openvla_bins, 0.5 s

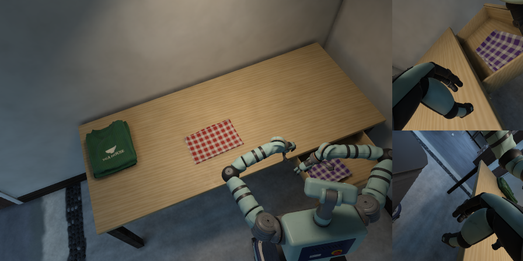R 580 228 1534, 8 51 86, -97 25 -6, 34, tips 13 16 105, 18 63 106, 4 63 105. L 529 123 1603, 11 49 86, -86 49 -17, 34, tips 13 -16 104, 18 -63 106, 3 -63 105. Base. Camera 2394, -9 -50 -86

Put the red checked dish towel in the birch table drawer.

132 128 128 128 127 129 107 128 128 128 128 128 128 128 128 128 132 128 128 128 127 129 108 128 128 128 128 128 128 128 128 128 130 156 128
